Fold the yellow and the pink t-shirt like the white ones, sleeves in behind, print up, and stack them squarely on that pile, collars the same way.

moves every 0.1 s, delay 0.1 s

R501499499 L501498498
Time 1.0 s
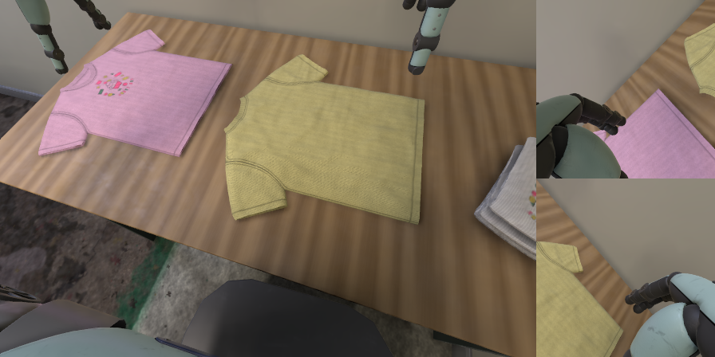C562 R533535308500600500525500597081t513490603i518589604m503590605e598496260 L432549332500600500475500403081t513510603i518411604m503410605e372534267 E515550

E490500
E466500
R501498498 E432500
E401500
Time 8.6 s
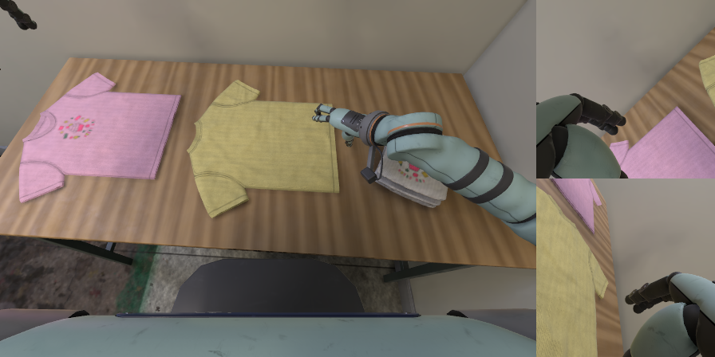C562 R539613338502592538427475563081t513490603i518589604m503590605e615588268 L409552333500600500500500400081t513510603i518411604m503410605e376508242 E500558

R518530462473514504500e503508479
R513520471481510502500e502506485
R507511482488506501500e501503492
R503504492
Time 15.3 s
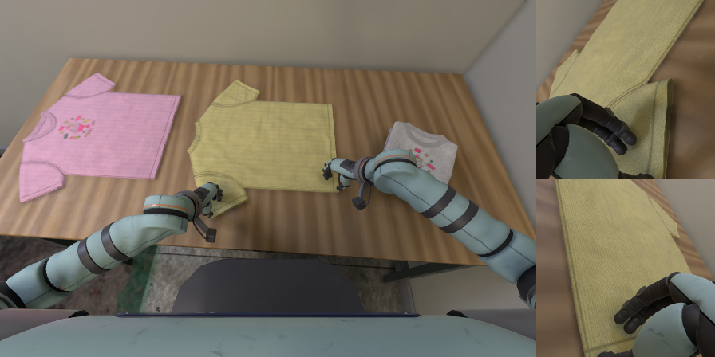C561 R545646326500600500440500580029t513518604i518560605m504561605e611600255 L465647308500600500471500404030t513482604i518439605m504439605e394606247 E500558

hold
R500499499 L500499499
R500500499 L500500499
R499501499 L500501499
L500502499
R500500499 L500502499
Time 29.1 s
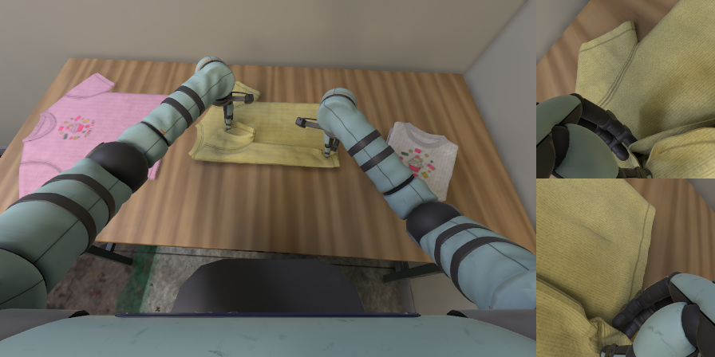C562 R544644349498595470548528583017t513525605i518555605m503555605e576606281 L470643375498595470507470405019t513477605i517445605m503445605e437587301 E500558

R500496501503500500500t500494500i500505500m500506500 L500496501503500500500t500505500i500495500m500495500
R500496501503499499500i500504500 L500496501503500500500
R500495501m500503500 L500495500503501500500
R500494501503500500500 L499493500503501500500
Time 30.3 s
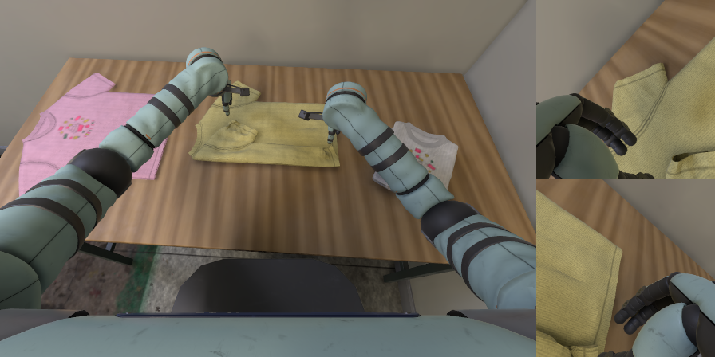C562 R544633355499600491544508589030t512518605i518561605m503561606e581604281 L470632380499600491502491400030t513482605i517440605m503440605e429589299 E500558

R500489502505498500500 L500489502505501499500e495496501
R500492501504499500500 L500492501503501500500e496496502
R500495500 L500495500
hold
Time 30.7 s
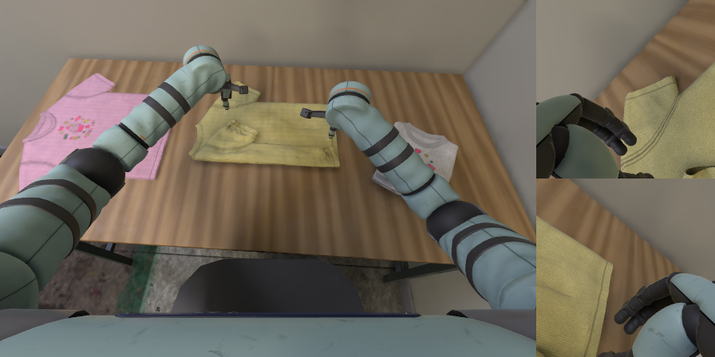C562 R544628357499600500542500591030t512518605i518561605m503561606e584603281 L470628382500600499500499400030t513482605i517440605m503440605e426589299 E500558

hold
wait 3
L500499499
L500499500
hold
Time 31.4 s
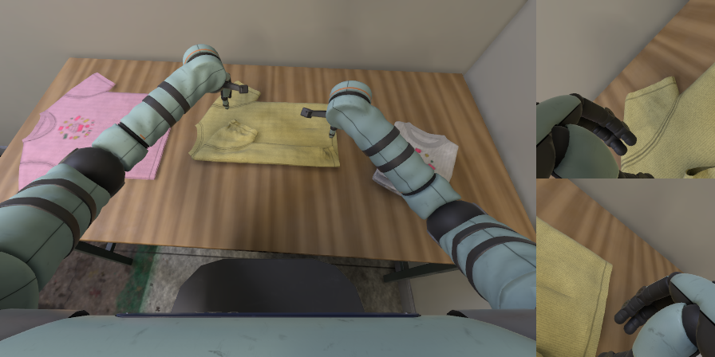C562 R545628357499600500542500591030t512518605i518561605m503561606e584603281 L470627382500600499500499400030t513482605i517440605m503440605e426588299 E500558

hold
hold
R499499498 L498499495501500500500
R499500496500498500500 L497500491
R499501494501496500500 L494501485501501500500
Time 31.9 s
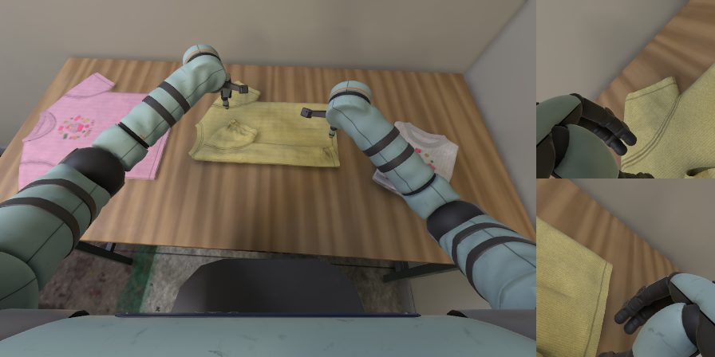C562 R544628356499600500542500591030t512518605i518561605m503561606e584604281 L470628382500600500500500400030t513482605i517440605m503440605e426589298 E500558

R499502491502495499500 L492501480501501500500
R499503489502493499500 L490503475502501500500
R499504489502492500500 L488504471502501500500
R499505488502492500500 L488505469502501500500
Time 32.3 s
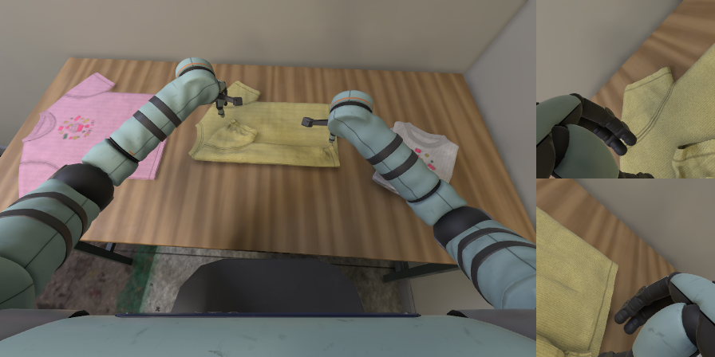C562 R544629353500600502534498594030t512518605i518561605m503561606e587604278 L467629374500600502499502400030t513482605i517440605m503440605e419594292 E500558

R498505487502491499500e514497492 L488505469502501500500
R498506487502491499500e515496492 L487506468501502500500
R499507487502492500500 L488506469501502500500
R499507488501492500500 L490507473502501500500
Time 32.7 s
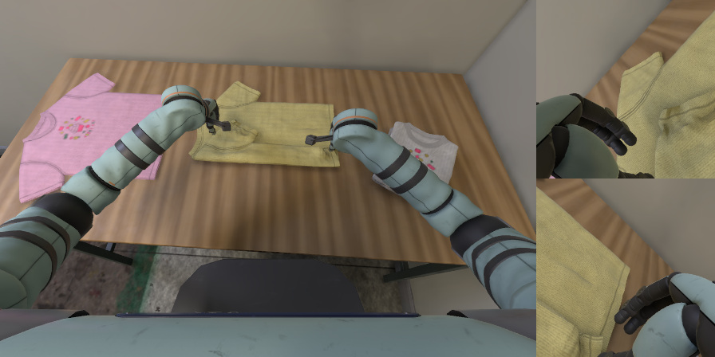C562 R543633349501600506522494597030t512518605i518561605m503561606e593604274 L462632361500600506497506400030t513482605i517440605m503440605e409600281 E500558

R499507490501493499500 L491507476502501500500
R499507492502494499500 L493507481
R499507493502495500500 L496508486501500500500
R500509494501497500500 L498509491501500500500
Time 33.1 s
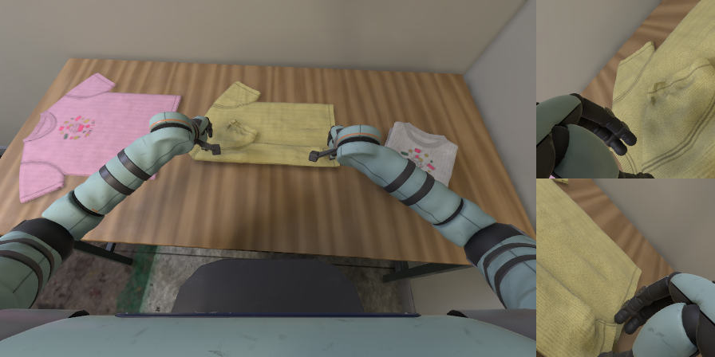C562 R543636345501600508511492599030t512518605i518561605m503561606e598603270 L458635351500600508495508400030t513482605i517440605m503440605e403603272 E500558

R501510496501498500500 L499511494501500500500
R500510497501498500500 L500513496
R500511497501498500500 L500513497501500500500
R500509497 L500510497e499500498
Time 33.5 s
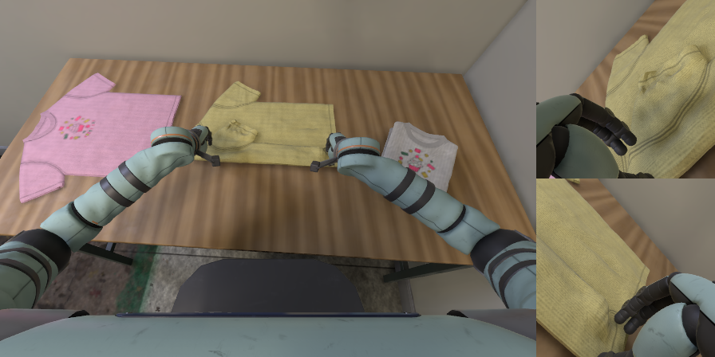C562 R543641343501600510507490599030t512518605i518561605m503561606e599604268 L457641348500600510495510401030t513482605i517440605m503440605e402605268 E500558

R500505498 L500507497
L500503499
R500500499
R500499499
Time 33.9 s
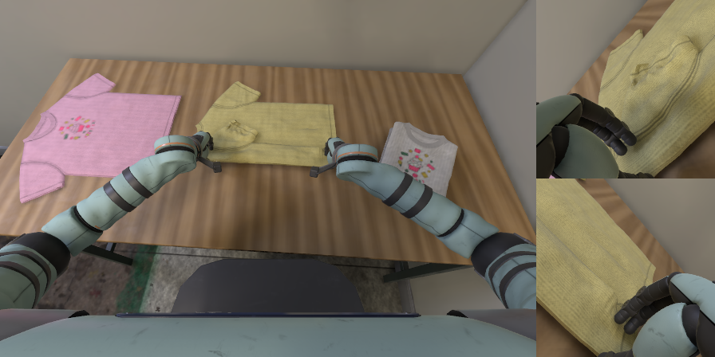C561 R543645342501599510506490599030t512518605i518561605m503561606e599604267 L457645347500599511495511401030t513482605i517440605m503440605e402605267 E500558

R500499499500499500500
hold
R500498499
hold
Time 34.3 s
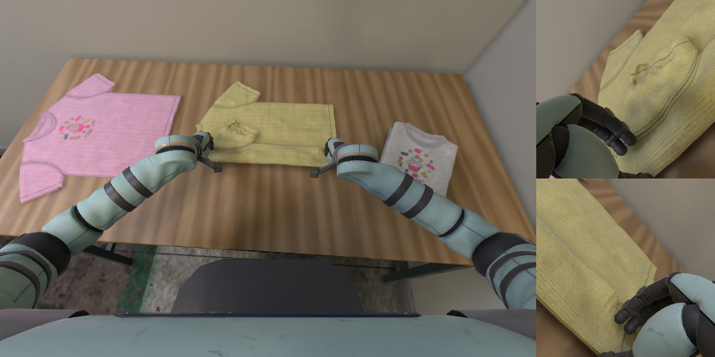C562 R543645342501599510505490599030t512518605i518561605m503561606e600604267 L457645347500599511495511401030t513482605i517440605m503440605e402605267 E500558

L500499499
R500502499 L500502499
R500505499 L500505499
R500506499 L500506499
R500505500 L500505499
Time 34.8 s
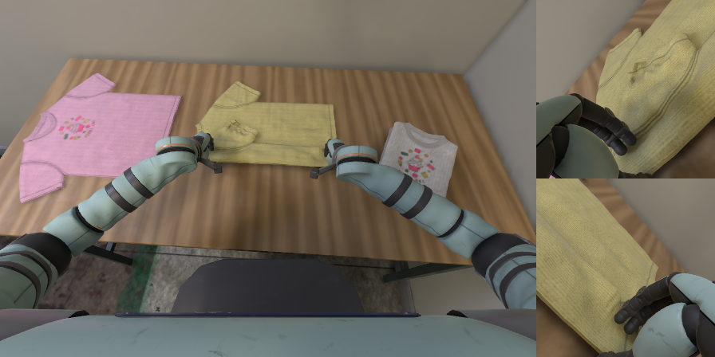C562 R543646342501599510505490599030t512518605i518561605m503561606e599604267 L457646347500599511495511401030t513482605i517440605m503440605e403605267 E500558

R500503500 L500503499
R500500499
hold
hold
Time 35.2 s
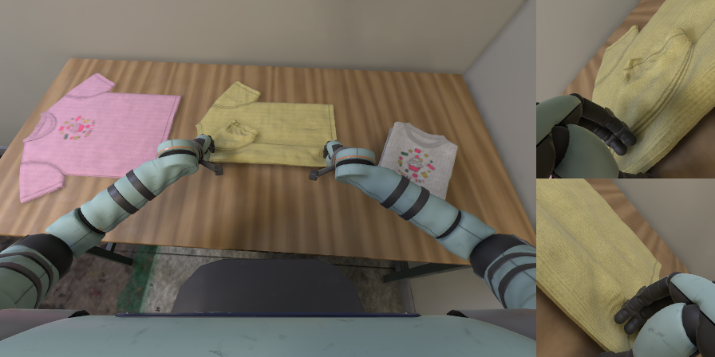C562 R543648342501599510505490599030t512518605i518560605m503561606e599605266 L457648347500599511495511401030t513482605i517440605m503440605e403606267 E500558

hold
R500500499 L500499499
L500500499
R500501499
L500500499
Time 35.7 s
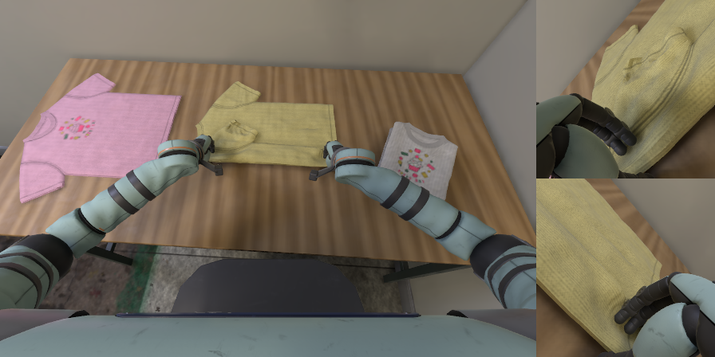C561 R543648342501599510505490599030t512518605i518560605m503561606e599605266 L457648347500599511495511401030t513482605i517440605m503440605e403606266 E500558

R500500500
L500500500
hold
R500501499
L500501500
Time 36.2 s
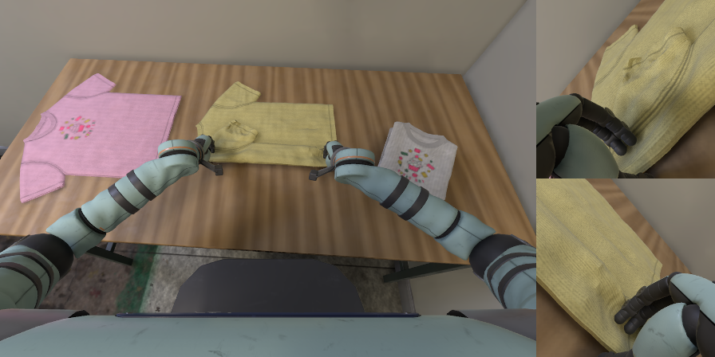C561 R543649343501599510505490599029t512518605i518560605m503561606e599605267 L457649348500599511495511401030t513482604i517440605m503440605e403606267 E500558

R500501500t500502500i500498500m500498500 Lt500498500i500502500m500502500
R500500501t501505499m500498499 Lt500495499i500501500m500501500
R500500502t501510498i500495499m500497499 L499500501t501490498i500504499m500502499
R500500502t501515496i500492498m500495498 L499500503t501483496i500508498m500504499
R500500502t502520494i500488496m501493498 L500499503t502478493i500514496m500507498
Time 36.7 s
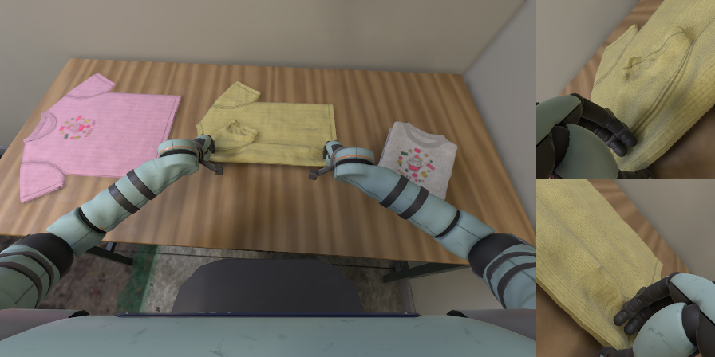C561 R543649343501599510505490599020t513525603i518557605m503558604e599605267 L457649348500599510495510401021t513476603i517442604m503442604e403606267 E500558

R500499501t502521491i499485495m501492497 L500499501t502479492i500515496m500508498
R500499501t502516493m500493498 L500499501m500507498
R500499501i499490497m500495499 L500499501t501488495i499511497m500505499
R501499501t501512495i500489497m500495500 L500499501t501487494i499512496m500505499
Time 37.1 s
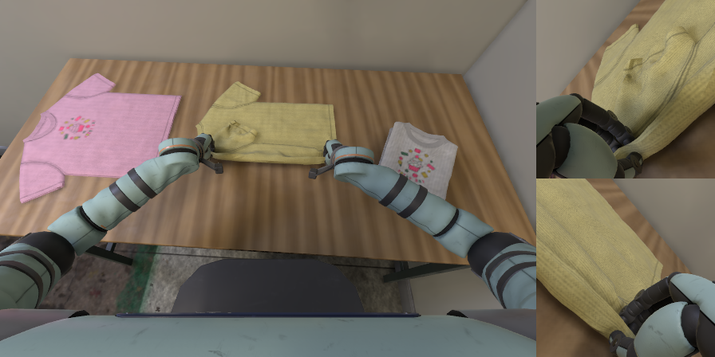C561 R543649344501599510505490599000t514538600i517550603m504551602e598605267 L457649349500599511495511401001t514463600i518450603m503449602e404606268 E500558

R501500502t502513494i500488496m500495499 L501500502t501486494
R500500502t502514494i500487496m500494499 L501500502t501485493i500513495m501505499
R500500502t502516493i500487495m500494498 L500500502t502484493i499514495m501506499
R500500502i500486494m500494498 L500500502i499515494
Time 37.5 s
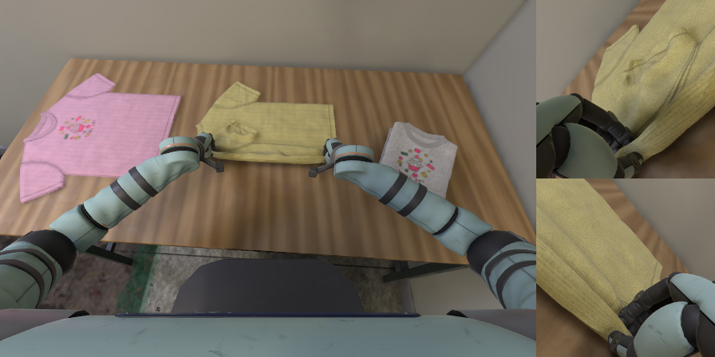C561 R543649345501599510505490599000t514537601i517549604m504549603e598605268 L457649350500599511495511401000t515462601i518450604m504451603e404606269 E500558

R500501501t501517492i499485494m500493498 Lt501483492m500506498
L500501500t502482491i500516493m500506497
Rt501518492
Rt501518491m501493497
Rt502519491i499484493
hold
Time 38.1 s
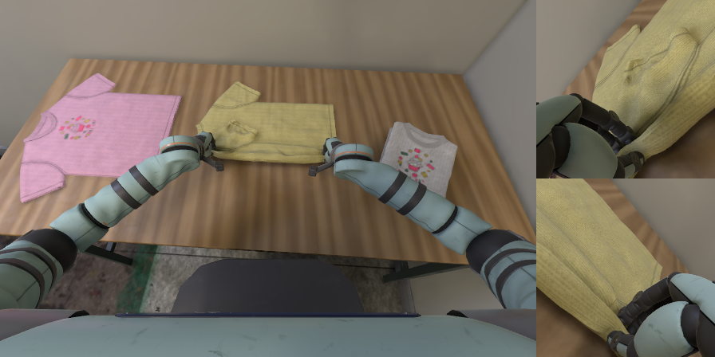C561 R543649346501599510505489599000t514537602i518549605m503548604e598604269 L457649351500599511495511401000t515463601i519450604m504451604e404605269 E500558

Li497516494m500506498
Rm500492497
Li498516493
Lt502481491i499517493m500507498
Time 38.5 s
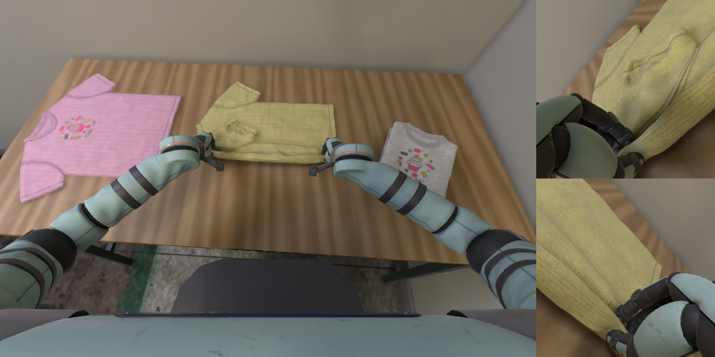C561 R543649346501599511505489599000t516537602i520549605m504548604e598604269 L457649351500599511495511401000t515463601i518450605m503452604e404605269 E500558

Rt500520490
R500499499 L499499499m501507497
R500497499 L499498497t502480490i502518493
R500496498500499500500i496483493 L500496495500499500500m501507497
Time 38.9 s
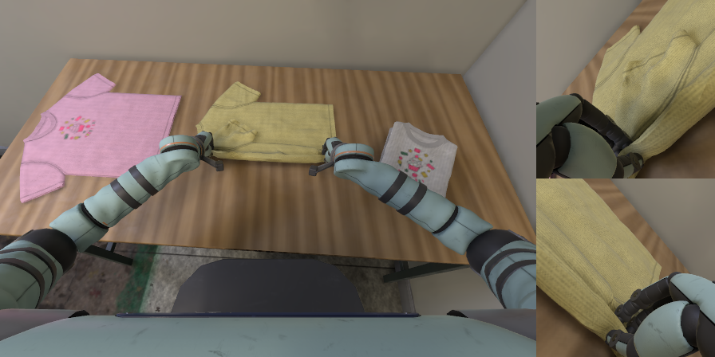C561 R543649346501599510505490599000t516537602i521549605m504548605e598604269 L457649351500599511495511401000t514463602i515450605m503453604e404605269 E500558

R500495497 L500495493500498500500i500519492
R501496496500498500500m500491496 L500496490500498500500t500479489
R501498496500497500500i498482492 L500497489500498500500t500479489i494517492m500508496
R500498496500497500500 L501498487500497500500
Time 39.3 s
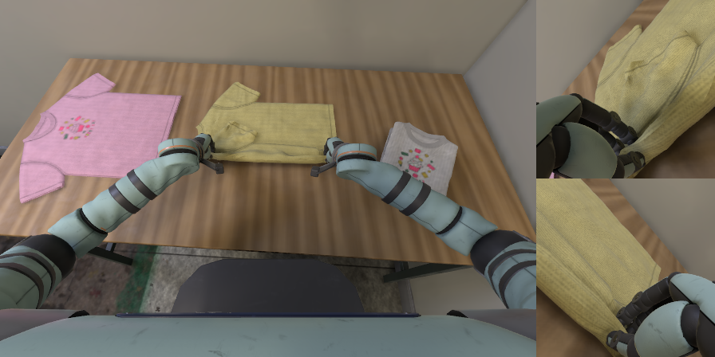C562 R543647345501599510503490599000t514537602i518549605m503547605e599604268 L457647347500599511498511401000t515463602i520450606m504453604e404606266 E500558

R500498495500497500500t502521489 L501499486500497500500i495518492
R501499495500497500500 L501499485500497500500
R501499495500497500500 L501499484500496500500
R501499495500496500500 L501499483500496500500
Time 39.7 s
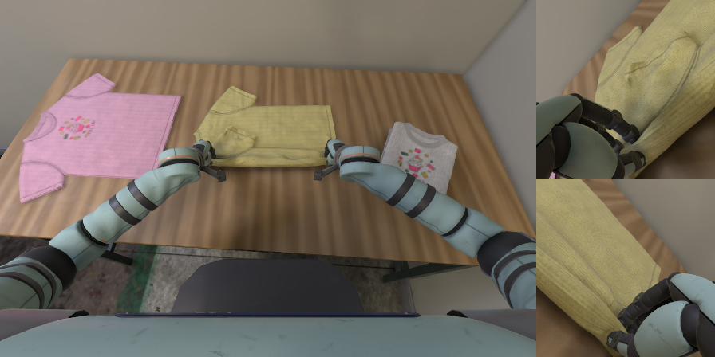C562 R544647343500599510498490599000t514537602i517549605m503547604e601603267 L458647341500599511503511401000t516463602i523451605m503454604e404609262 E500558

R501499494500496500500 L501498483500496500500
R501498494500496500500 L502499482500496500500
R501498494500495500500 L502499480500496500500e503506487
R500499494500495501500 L502499480500495500500e503506487
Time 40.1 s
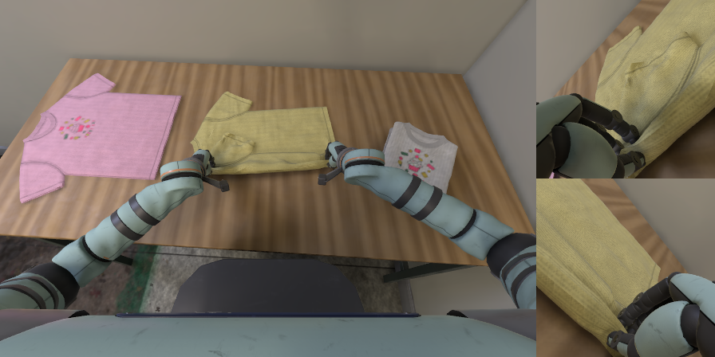C561 R544647341500599510492490599000t514537602i517549605m503547604e604601266 L458647334499599511509511401000t515462602i523451605m503454604e406612256 E500558

R501499494500495500500 L502499481500495500500
R501499494500496500500 L503499481500495500500
R501499494500496500500 L503499481500495500500
R501498494500495500500 L503499481500496501500
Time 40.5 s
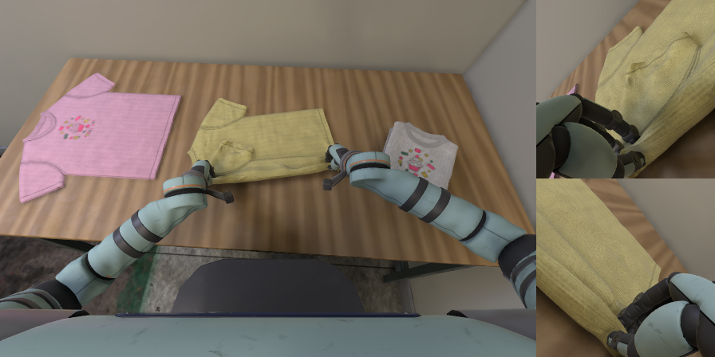C562 R544647339498599510485490598000t514537602i517549605m503547604e607600265 L459647326499599511516511402000t515462602i523451605m503454604e408615249 E500558

R501498495500495500500 L504499481500496500500
R501499495500496500500 L504499481500496500500
R501499495500496500500 L503499482500496500500e507504487
R501499495500496500500 L503499484500496500500e507503489
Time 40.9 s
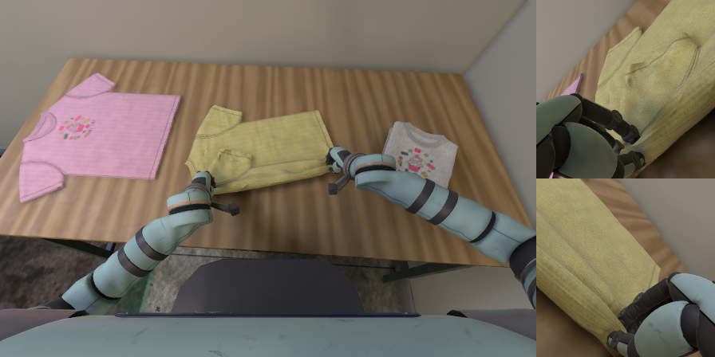C562 R545647337498599510478490597000t514537602i517549605m503547604e609598264 L461647318498599511522511403000t515462602i523451605m503454604e411617242 E500558

R501499495500496500500 L504499485500496500500e508504489
R501498496500496500500 L503499486500496500500e508503489
R500498496500497500500 L503499486499497500500e507503489
R500498496500497500500 L503499488500497500500e507502491
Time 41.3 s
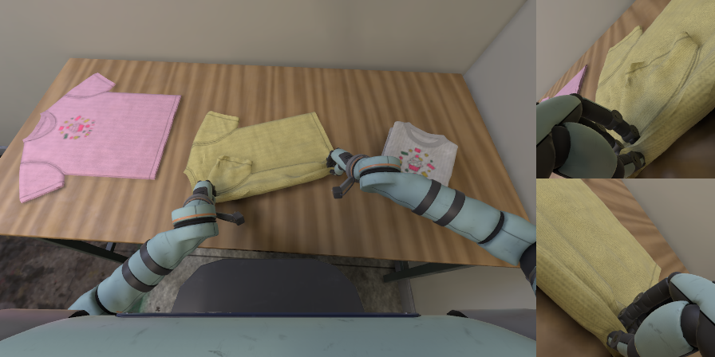C561 R545647335497599510472490596000t514537602i517549605m503547604e611596264 L462647312497599511528511405000t515462602i523451605m503454604e414619236 E500558

R500499497 L502499490500497500500
R500499497500498500500 L502499491
R500499497500498500500 L502499493500499500500
L501499495500499500500
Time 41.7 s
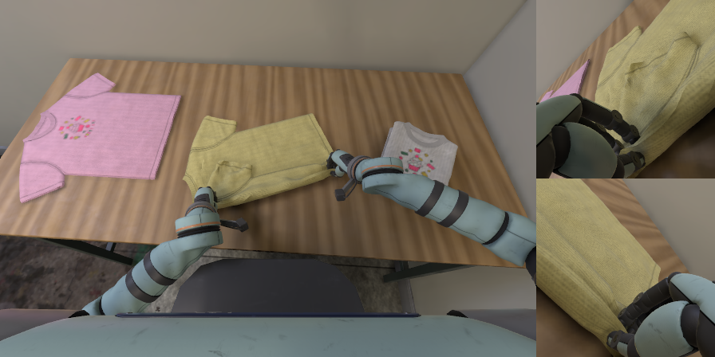C561 R545647334497599510469490595000t514537602i517549605m503547604e613595263 L463647308497599510531511406000t515462602i523451605m503454604e416620232 E500558

L500499496500499500500
hold
hold
hold
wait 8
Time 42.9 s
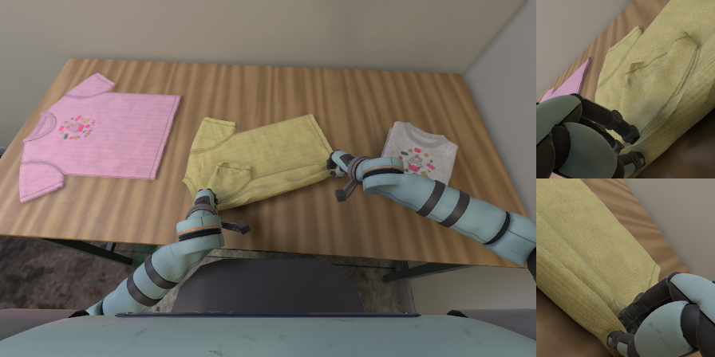C561 R545647334497599510469490594000t514537602i517549605m503547604e613594263 L464647307497599510532511406000t515462602i523451605m503454604e417620231 E500558

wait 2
R500498498t502520490 L500499499t501480490m501507497
R501498497t501512495i500487495m501496498 L500499498t500488495i494512495m501503498
R501499497t499499500i501496499m501501500 L500499497t498502500i495504498m500499500
R500499497t499491502i501501500m501504501 L500499496t498509502i497500500m500496501
R500499497t498487502i501504500m501506501 L500499497t499513502i498496500m500493501
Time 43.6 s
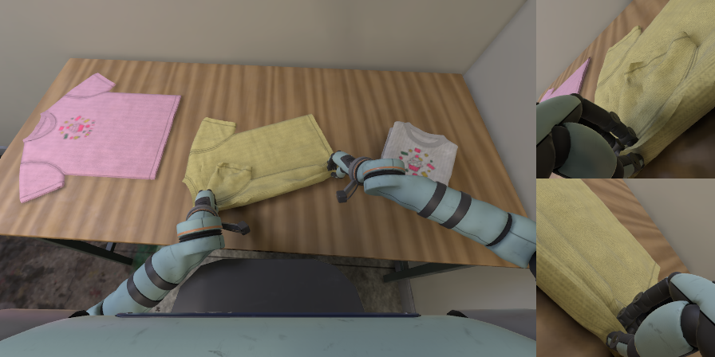C561 R546647333497599510469490594000t514537603i517549605m503547605e613594263 L464647306497599510532511406000t514463602i520450605m504453604e417620231 E500558

R501499497i500503500m500504500 L500499497i498496500m500495501
R501498497t499492501i500506500m500506500 L501499497t500509501i498494500m500494500
R500498496t500498500i500502500m500502500 L501499497t500503500i500498500m500498500
Rt500496500i500505500m500505500 L500499496t500504500i500495500m500496500
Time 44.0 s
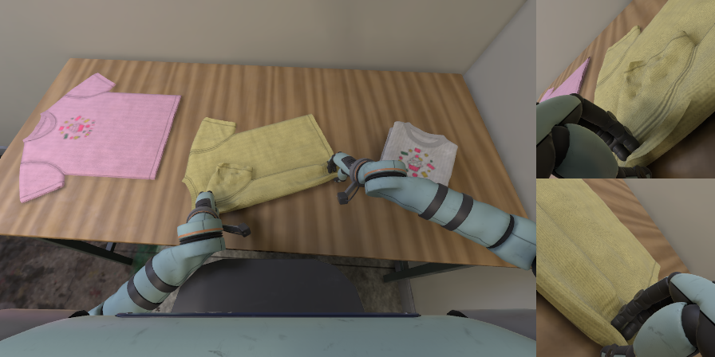C561 R546647332497599510469490594017t512524605i518554605m504554605e614594262 L464647305497599510532511406018t513477605i517446605m504445605e418620230 E500558

R500499497t500498500i500502500m500502500 L500499496t500501500i500498500m500498500
R500498496t500494500i500506500m500505500 L500499497t500505500i500494500m500495500
R500497497m500504500 L501498497i500496500
R500493498 L500493498
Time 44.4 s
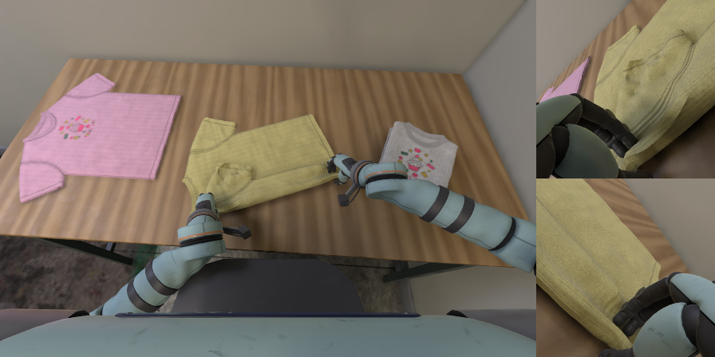C561 R546647331497599510469490594024t512521605i518557605m504557605e614594261 L465648304497599510532511406024t513479604i517442605m504442605e418620229 E500558

R500488499 L499488499
R499482500 L499482500
R499478501e506488507 L499478501e508502503
R499480502 L499480502e507502505
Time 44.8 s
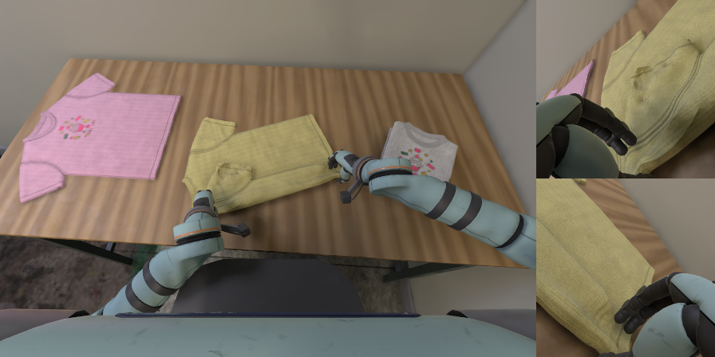C561 R546642331497599510469490594030t512518604i518561605m504561605e615592262 L465642304497599510532511406030t513482604i517440605m504440605e420620229 E500558

R499485502 L499485503
R498491504 L498492506
R497496508500502500500 L498496511500499500500
R496498513500504500500 L497498518
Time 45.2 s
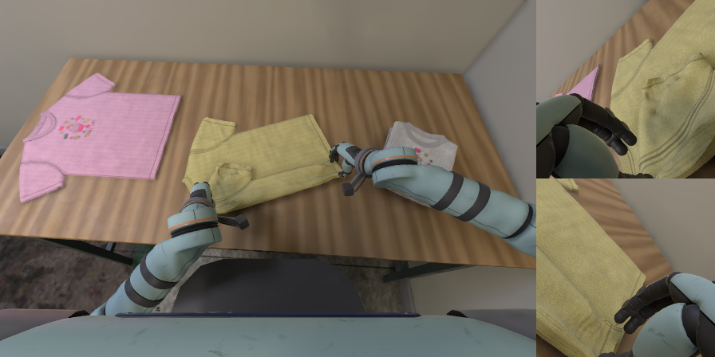C561 R546637333497599510469490595030t512518604i518561605m504561605e616589265 L464637307497599510532511406030t513482604i517439605m504440605e422621231 E500558

R495498518499506500500 L496498526499498500500
R494498522499508500500 L495498533499497499500e507500528
R493499525499510500500 L494498538499497499500e505498534
R492498528499511500500 L494498543499497499500e507497537
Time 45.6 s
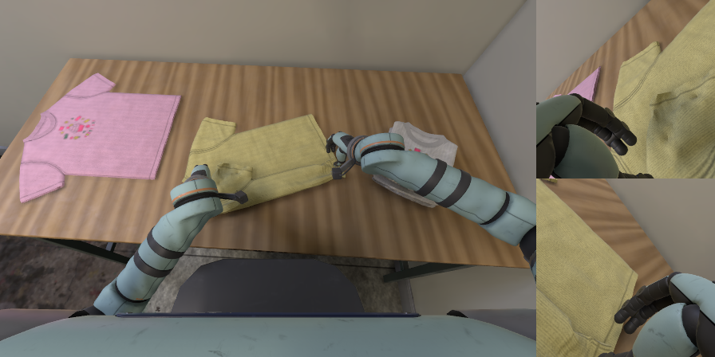C561 R544637342497600508479491597030t512518604i518561605m504561605e611592270 L462637319497600508536509407030t513482604i517439605m504440605e425622239 E500558

R492497530499512500500 L493497546499497499500e508495539
R492498532498512500500 L493497548499497500500e506491541
R492498533498512500500 L493498550499497500500e505488543
R492498532499513500500 L493498550499496499500e504485542
